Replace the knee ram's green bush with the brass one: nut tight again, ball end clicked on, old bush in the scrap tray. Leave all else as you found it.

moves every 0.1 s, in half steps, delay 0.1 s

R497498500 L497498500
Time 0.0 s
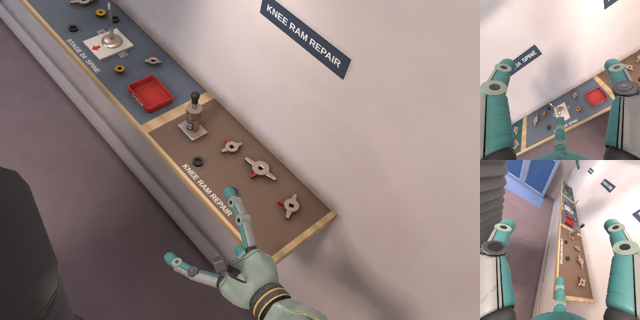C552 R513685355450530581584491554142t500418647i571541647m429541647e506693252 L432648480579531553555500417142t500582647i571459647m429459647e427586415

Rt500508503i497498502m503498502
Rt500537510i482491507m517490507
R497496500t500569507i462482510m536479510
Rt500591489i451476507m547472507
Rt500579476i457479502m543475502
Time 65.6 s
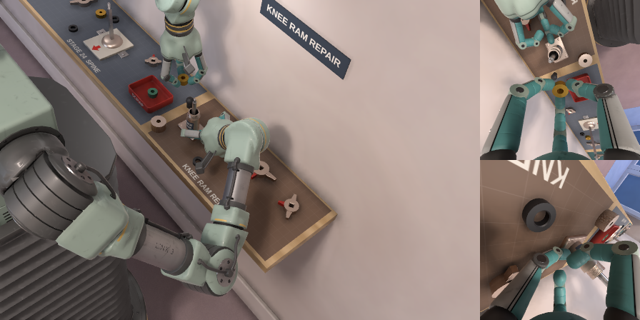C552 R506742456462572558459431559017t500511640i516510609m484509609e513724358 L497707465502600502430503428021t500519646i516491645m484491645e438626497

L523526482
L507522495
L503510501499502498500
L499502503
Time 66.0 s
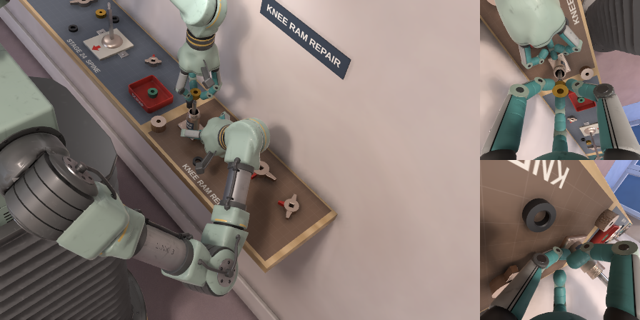C552 R506742456462572558459431559017t500511640i516510609m484509609e513724358 L500710462499600500430500428021t500519646i516491645m484491645e442629494

hold
hold
hold
hold
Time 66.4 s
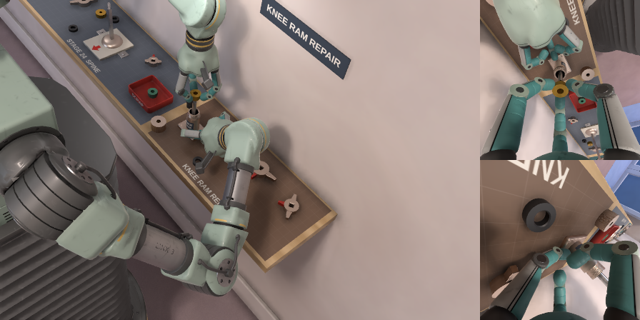C552 R506742456462572558459431559017t500511640i516510609m484509609e513724358 L500710462500600500429500429021t500519646i516491645m484491645e442629494

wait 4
L498506505m507505496
L498514505
L498522505
L499524503
L499530503
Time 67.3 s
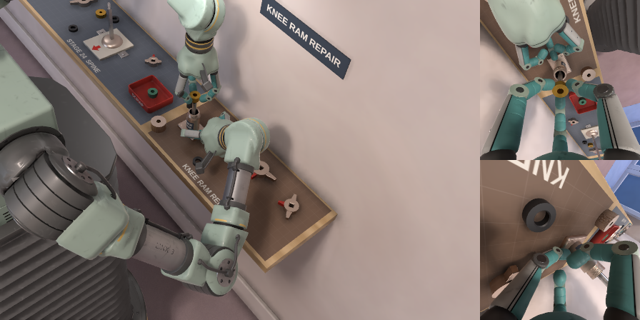C552 R506742456462572558459431559017t500511640i516510609m484509609e513724358 L500714463500600500429500429021t500519646i516491645m484491645e442631495

L499534503
L498540501
L498540501
L500536500
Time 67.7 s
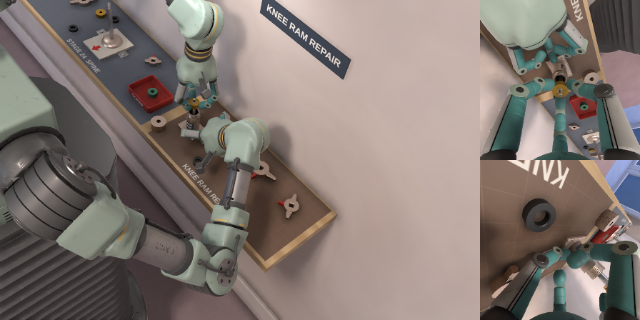C552 R506742456462572558459431559017t500511640i516510609m484509609e513724358 L500720463500600500429500429021t500519646i516491645m484491645e443635495

L501528502t500493497i494505497m505504498
L499516503t500498499i498502499m502501499
L499506503t500501500i501500500m499500500
L499500503500502500500t500502500i502499500m498499500
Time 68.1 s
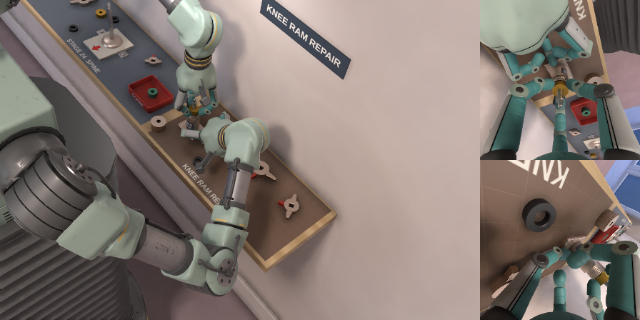C552 R506742456462572558459431559017t500511640i516510609m484509609e513724358 L500724463500600500429500429024t500521646i517491646m483491646e444638496

Lt500503500i502499500m497498500
Lt500503500i502499500m497498500
Li502499500
Lt500502500i502498500m498499500
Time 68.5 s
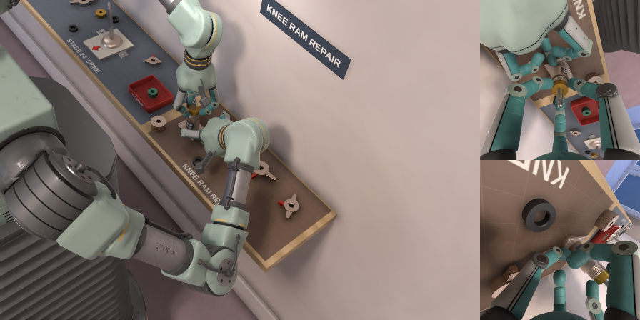C552 R506742456462572558459431559017t500511640i516510609m484509609e513724358 L500724463500600500429500430030t500524646i520489646m480489646e444638496

L500496500i502498500m498499500
L500474500t500502501i502498501m498498501
L498450501t500505501i505497501m495497501
L487430501504506494500t500507501i507496501m493496501
L470432502507512486500t500506500
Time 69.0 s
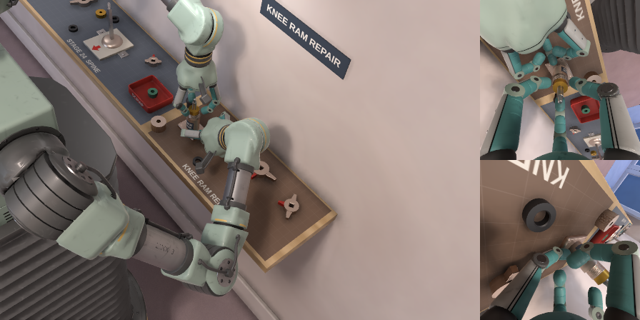C552 R506742456462572558459431559017t500511640i516510609m484509609e513724358 L500719463500600500429500430038t500527647i523487647m477487647e443633496

L445454499514528472500e437458540
L423482498520540459500e419480556
L406510494522550454500
L399544493523554462500
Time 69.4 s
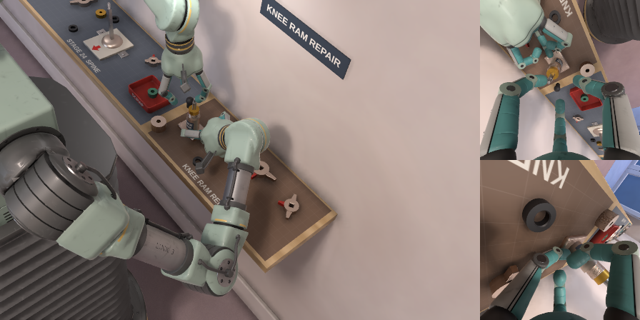C552 R506742456462572558459431559017t500511640i516510609m484509609e513724358 L491712463519598508420520444048t500532647i528484647m472484647e430628504

L400570490522552475500
L418576491519542488500
L443560494515530494500
L471534497
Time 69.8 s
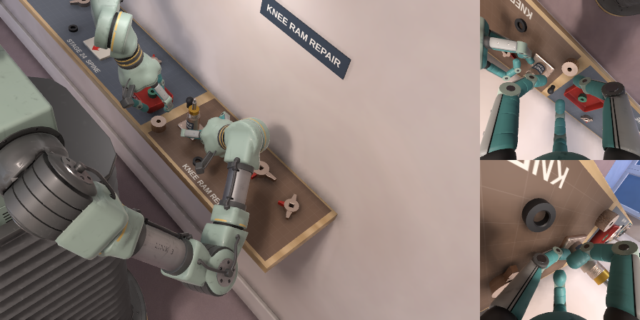C552 R506742456462572558459431559017t500511640i516510609m484509609e513724358 L474724461537592512411539475048t500532647i528484647m472484647e424638510

hold
L498502501500502500500
hold
hold
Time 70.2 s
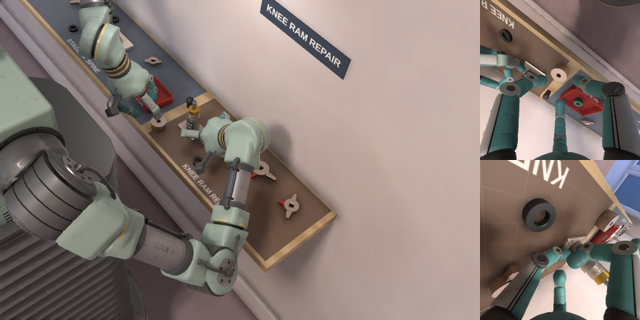C552 R506742456462572558459431559017t500511640i516510609m484509609e513724358 L472725461538592512411540478048t500532647i528484647m472484647e424640511

hold
L508510503497500514500
L518522507492500527500
L531534511486500545500
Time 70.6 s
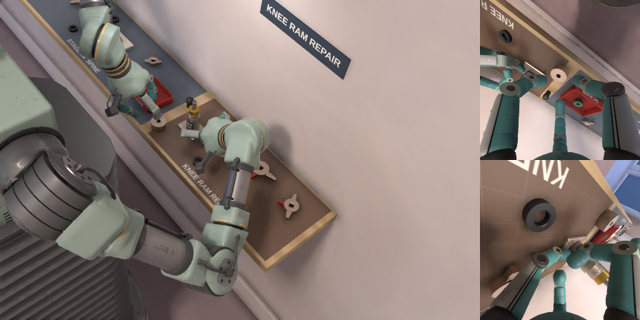C552 R506742456462572558459431559017t500511640i516510609m484509609e513724358 L473727461531594511408533478048t500532647i528484647m472484647e426639510

L535542511481500554500e544506475
L534542507482500549500e547520473
L523542503485500537500t500495500i495503500m504502500
L512540502m505503500
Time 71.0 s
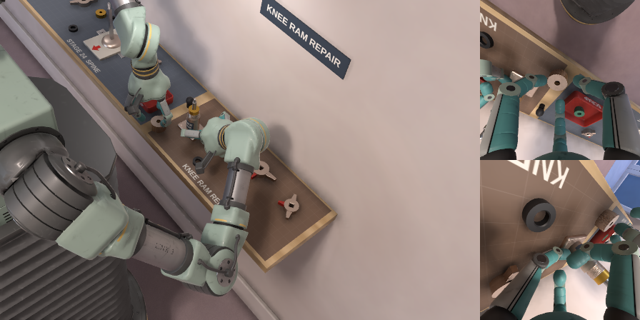C552 R506742456462572558459431559017t500511640i516510609m484509609e513724358 L478734463506600502403506476048t500532647i528484647m472484647e433642505

L503538503497500508500t500495500i495503500m505503500
L499526503t500495500i496503500m505503500
L499512503500502500500t500494498i493504497m507504497
Lt500488496i485509493m515508493
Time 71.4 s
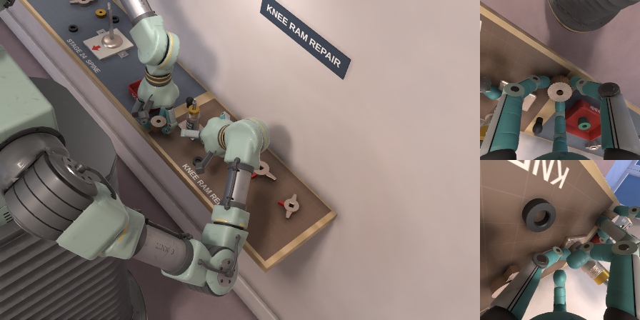C552 R506742456462572558459431559017t500511640i516510609m484509609e513724358 L479740463500600500403500476036t500525647i523487647m478487647e435646505

Lt500483492i477513487m522512488
L500500500t500483492i477513487m522512488
Lt500483492i477513487m522512488
Lt500483492i477514487m522513488
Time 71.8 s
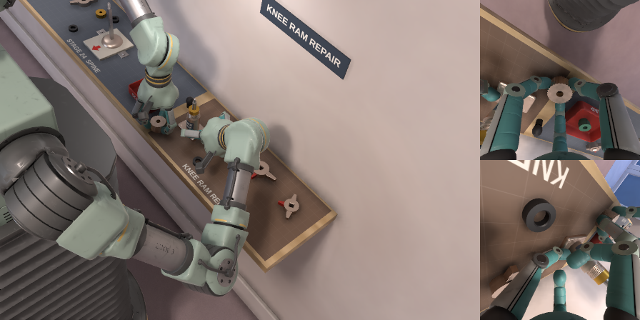C552 R506742456462572558459431559017t500511640i516510609m484509609e513724358 L478740463500600500403500476032t500523646i521488646m479488646e435646505

hold
hold
L499476503
L501452502
L503426501500496500500
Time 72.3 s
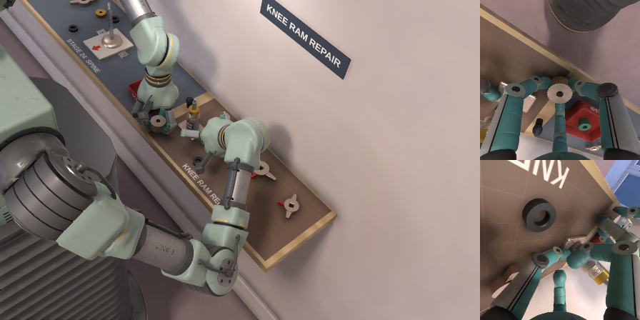C552 R506742456462572558459431559017t500511640i516510609m484509609e513724358 L479737463500600500403500476032t500523646i521488646m479488646e434643505

L505414502500490496500
L512398502501470487500
L521386504502446475500
L534384503502422469500
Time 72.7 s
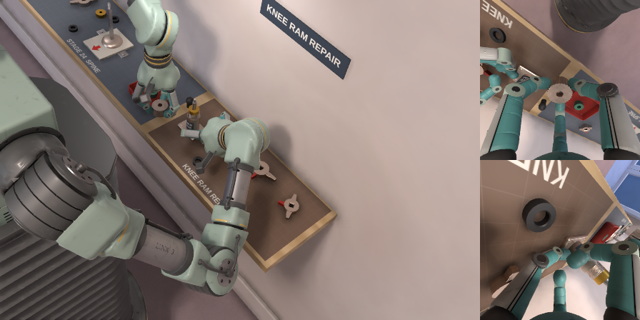C552 R506742456462572558459431559017t500511640i516510609m484509609e513724358 L481717463509600502411509456032t500523646i521488646m479488646e430630504

L543394504501404471500
L549424503495392489500
L552456504488386507500
L550484505482388519500
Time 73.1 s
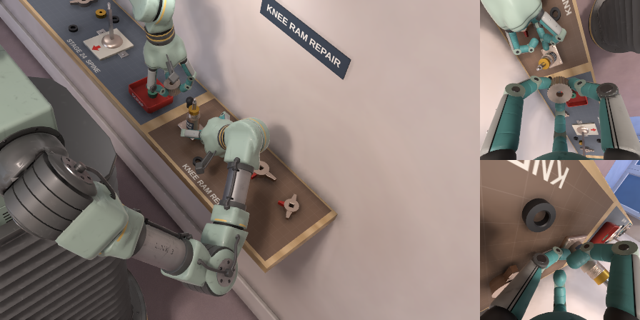C552 R506742456462572558459431559017t500511640i516510609m484509609e513724358 L489705463514599507448513415032t500523646i521488646m479488646e431614496

L544498505482396519500e549498457
L533502506485418515500
L524506505489440511500
L515516505494466507500
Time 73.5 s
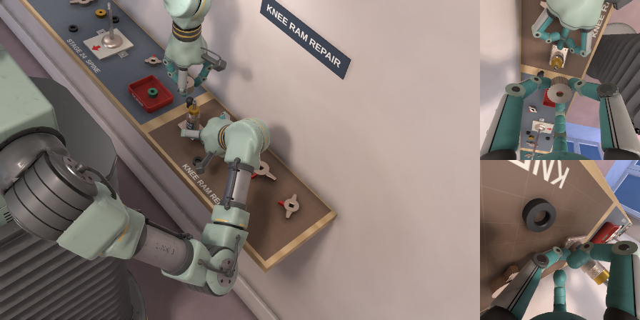C552 R506742456462572558459431559017t500511640i516510609m484509609e513724358 L495706464500600501502501400032t500523646i521488646m479488646e438614490

L512526503
L507522501
L503512503
hold
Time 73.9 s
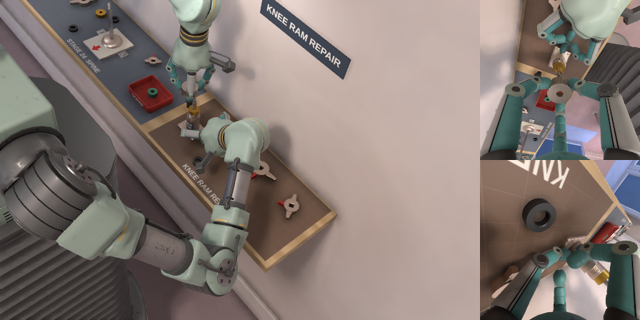C552 R506742456462572558459431559017t500511640i516510609m484509609e513724358 L497709464499600500506500400032t500523646i521488646m479488646e441617489

hold
hold
L512504497
L521512493
L523528492
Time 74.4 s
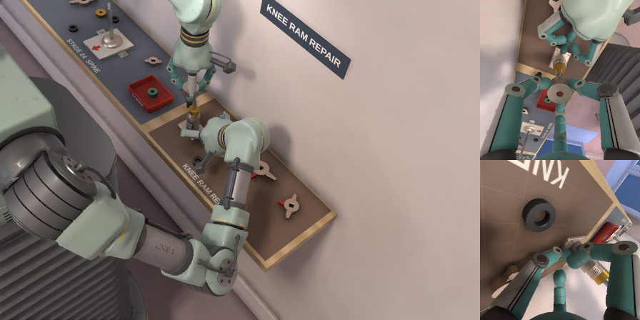C552 R506742456462572558459431559017t500511640i516510609m484509609e513724358 L498710463500600500506500400032t500523646i521488646m479488646e442618488

L513540495
L504546500
L500544500
L501536502
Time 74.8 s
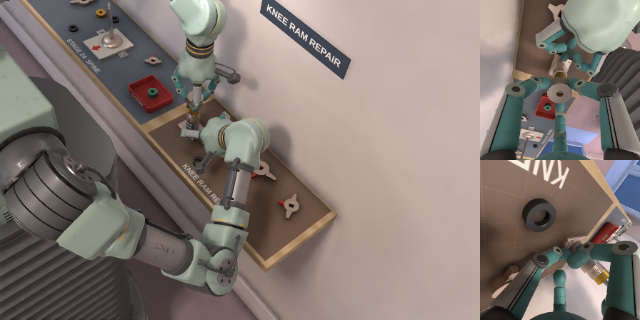C552 R506742456462572558459431559017t500511640i516510609m484509609e513724358 L500717463499600500506500400032t500523646i521488646m479488646e445623488

L501530502
L499526503
L499524503
hold
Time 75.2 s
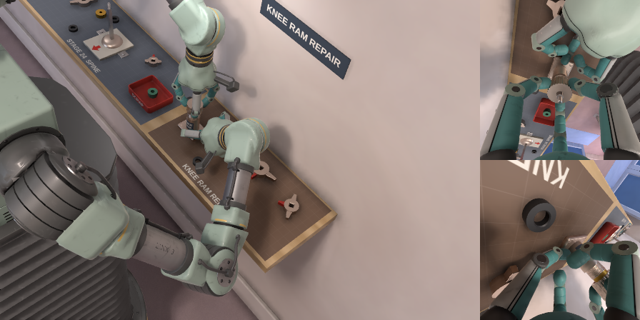C552 R506742456462572558459431559017t500511640i516510609m484509609e513724358 L500723463499600500506500400032t500523646i521488646m479488646e447626488

hold
L501500502
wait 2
L499500503499548498500
L500502504499596498500
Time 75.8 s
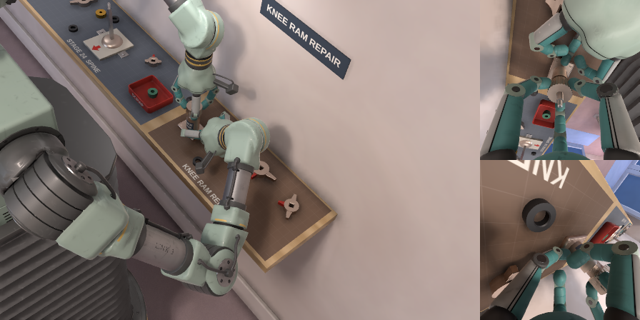C552 R506742456462572558459431559017t500511640i516510609m484509609e513724358 L500723463500600500505500400032t500523646i521488646m479488646e447627489

L500502504499634498500i478515487m523511488
L499502503500642500500
L501502502500644500500
L501502502500642500500
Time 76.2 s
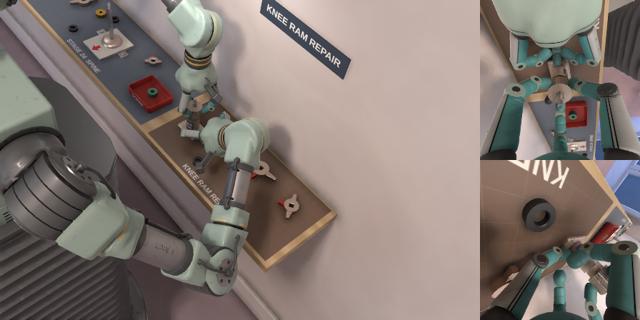C552 R506742456462572558459431559017t500511640i516510609m484509609e513724358 L500724463500600500426500432032t500524646i521488646m479489646e444636495

L501502502500642500500
L501502502500642500500
L501502502500644500500
L501502502500644500500
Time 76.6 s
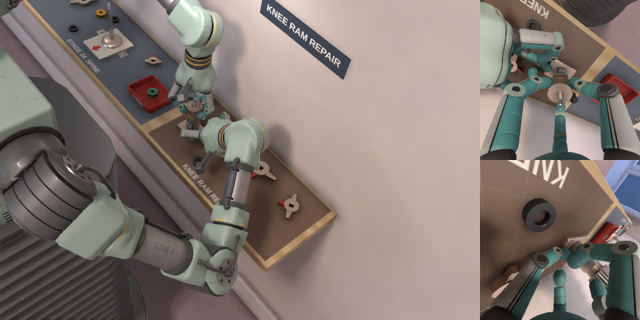C552 R506742456462572558459431559017t500511640i516510609m484509609e513724358 L500724463500600500400500501032t500524646i521488646m480489646e443645498

L501502502499642498500
L501502502499642498500
L499502503502642499500
L499502503502644499500
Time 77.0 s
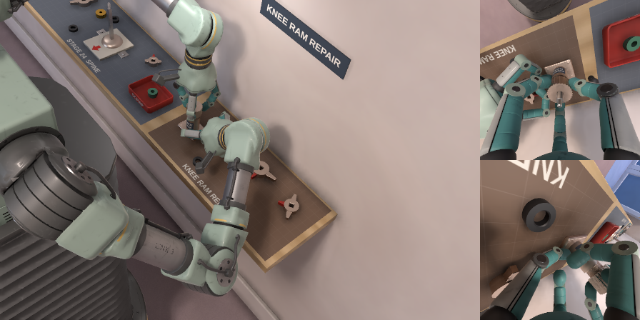C552 R506742456462572558459431559017t500511640i516510609m484509609e513724358 L500724463500600499436501577032t500524646i521488646m480488646e442653500

L501502502502644499500
L499502503500644500500
L499502503500642500500
L499502503500642500500
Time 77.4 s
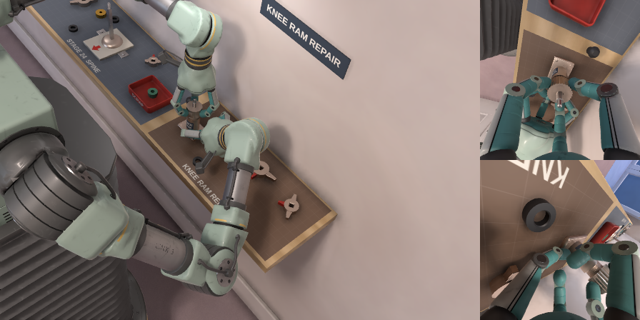C552 R506742456462572558459431559017t500511640i516510609m484509609e513724358 L500724463500600500517500598032t500524646i521488646m480488646e441661500

L501502502500642500500
L499500503500644500500
L499502503500644500500
L499502503500644500500e497550493
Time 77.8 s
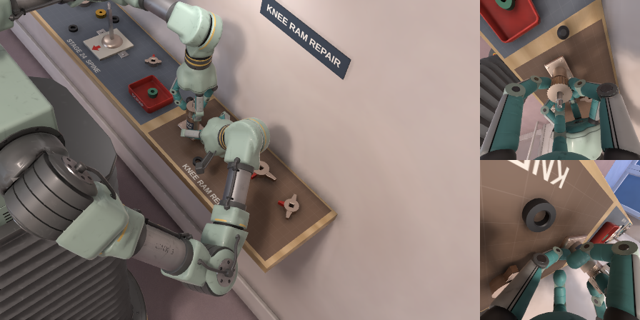C552 R506742456462572558459431559017t500511640i516510609m484509609e513724358 L500724463500600500586500551032t500524646i521488646m480488646e441668500

L501502502500644500500
L501502502500642500500t500486494i483511491m517509491
L499502503500642500500t500495499i494504498m506503498
L499502503500628500500t500501500i501500500m499500500e498548486
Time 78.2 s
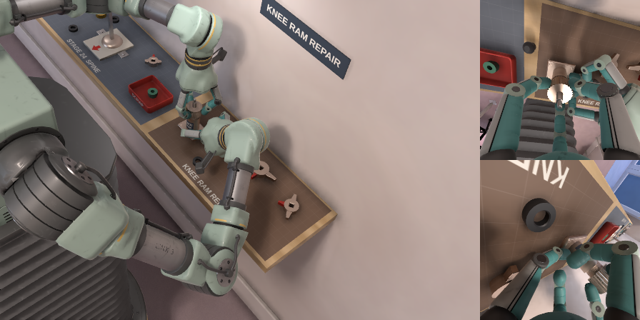C552 R506742456462572558459431559017t500511640i516510609m484509609e513724358 L500724463500600500591500458032t500524646i521488646m479488646e441676498

L499502503500548500500t500502500i502499500m499499500
L500502500500456500500t500503500i503499500m498498500
L500500500500386500500t500504500i504498500m498497500
L500498500500362500500t500508500i506497500m494496500
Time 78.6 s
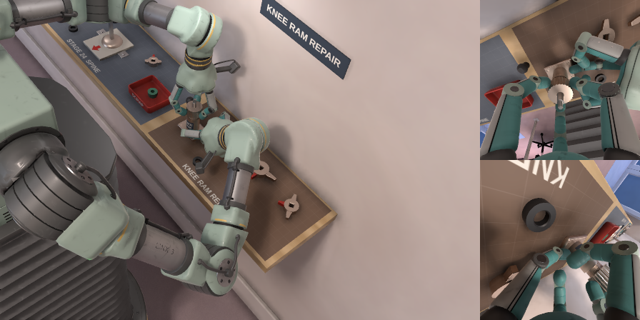C552 R506742456462572558459431559017t500511640i516510609m484509609e513724358 L500724463500600500591500459039t500528646i524486646m476486646e441676498

L501498502500358500500t500506500i506497500
L499498503500358500500e501462508
L499500503500356500500
L498500501497356499500
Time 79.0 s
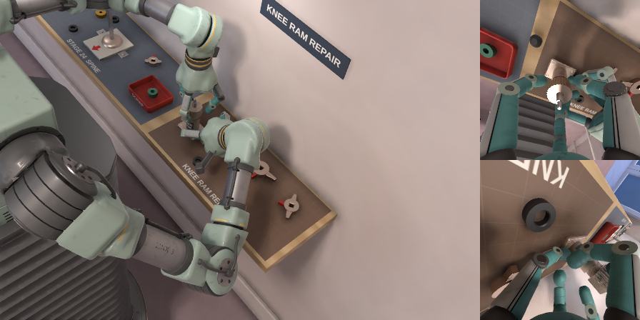C552 R506742456462572558459431559017t500511640i516510609m484509609e513724358 L500724463500600500590500543051t500534646i529483646m471483646e441668500

L501498502499356498500
L501498502500358500500
L500498500498358501500
L498500501498358501500
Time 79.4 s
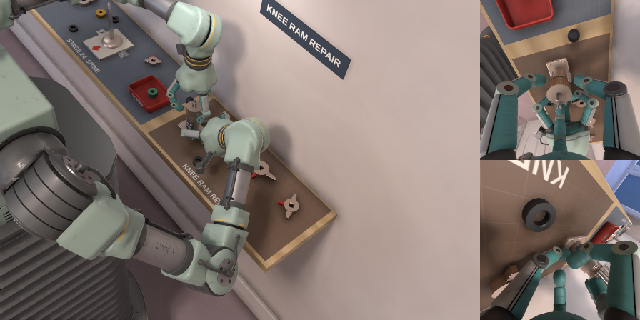C552 R506742456462572558459431559017t500511640i516510609m484509609e513724358 L500724463500600500536500593052t500534646i529483646m471483646e441660500

L499500503498358501500
L499500503500358500500
L501498502500358500500
L500498500500356500500
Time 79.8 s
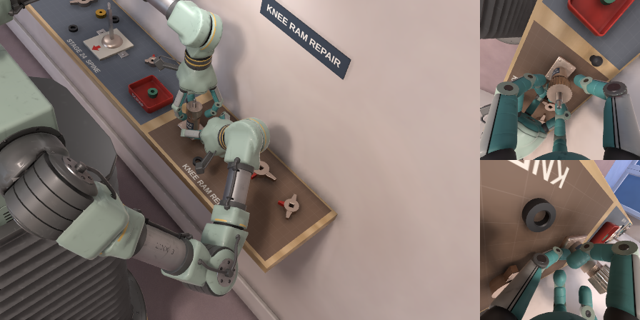C552 R506742456462572558459431559017t500511640i516510609m484509609e513724358 L500724463500600500452500588052t500534646i529483646m471483646e442652500

L498498501498356501500
L498500501498358501500
L499500503498358501500
L501498502500358500500
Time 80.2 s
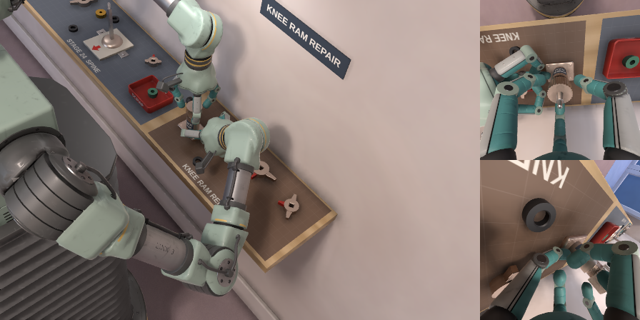C552 R506742456462572558459431559017t500511640i516510609m484509609e513724358 L500724463500600500400500510052t500534646i529483646m471483646e443644498

L501498502500356500500
L500498500500358500500
L498500501498358501500
L499500503500358500500t500497500i497502500m503502500
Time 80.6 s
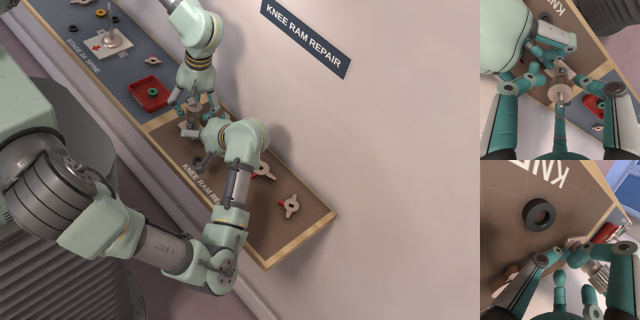C552 R506742456462572558459431559017t500511640i516510609m484509609e513724358 L500724463500600500421500439052t500534646i529483646m471483646e445635494

L499500503500358500500t500489500i490505500m510506500
L501498502500364500500i490505500
L501498502500406500500t500496499i494503498m506503498
L499498503500452500500t500491496i487507494m513507494
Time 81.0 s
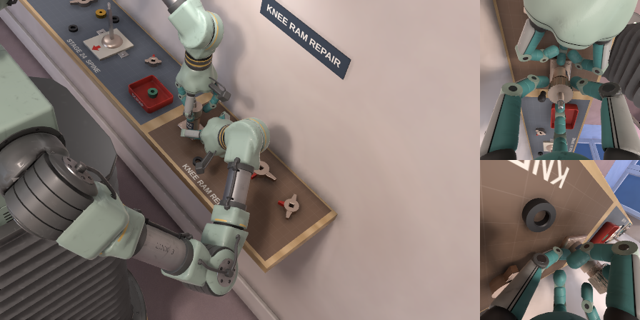C552 R506742456462572558459431559017t500511640i516510609m484509609e513724358 L500724463500600500493500400035t500526647i522487647m478487647e447627488

Lt500484492i480511489m521513488
Lt500482492i479512489m522514488
Lt500489496i486507494m514511493
Li487507494m513510493
hold
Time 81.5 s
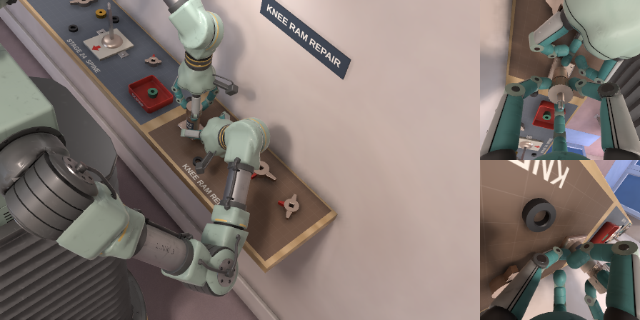C552 R506742456462572558459431559017t500511640i516510609m484509609e513724358 L500724463500600500505500400032t500525646i520489645m480487646e447627488

L500496500
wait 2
L499496498499546498500i487506494m513511493
L499496498499596498500
L497496499500632500500t500488495i486508493m514512492
L497496499500642500500t500486494i484510492m517513490
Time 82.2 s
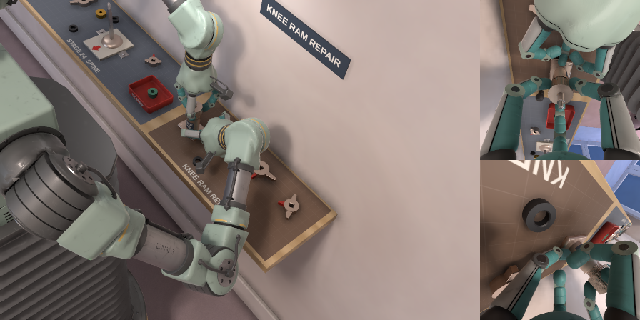C552 R506742456462572558459431559017t500511640i516510609m484509609e513724358 L500724463501600500462500408032t500524646i520488645m479488646e446631492

L498496501500644500500t500484493i482512490m520514488
L498496501500644500500t500483492i481512489m521515487
L498496501500644500500i482512490
L498496501500644500500m521514488
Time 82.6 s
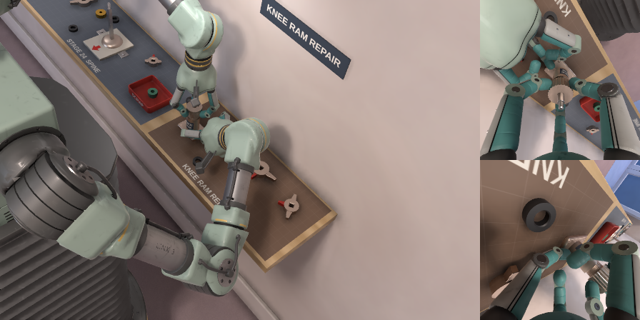C552 R506742456462572558459431559017t500511640i516510609m484509609e513724358 L500724462500600500405500469032t500524645i519488645m478488646e444640496

L498496501500642500500
L499496503500642500500
L499496503500642500500
L499496503500644500500
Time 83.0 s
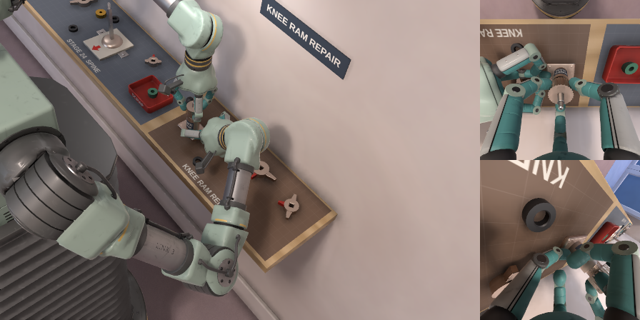C552 R506742456462572558459431559017t500511640i516510609m484509609e513724358 L500724462500600500415500552032t500524645i519488645m479488646e442649499

L501496502499644498500
L501496502499644498500
L501496502499642498500
L501496502502642499500
